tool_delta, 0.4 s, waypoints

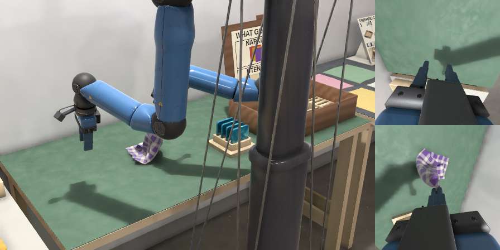R -111 687 1567, -28 88 38, -70 -46 55, 2. L -349 700 1376, -12 98 17, 42 20 -88, 44. Base. Camera 1678, 0 42 91, 100 1 0

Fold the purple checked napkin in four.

R501446503501500500501 B500500500
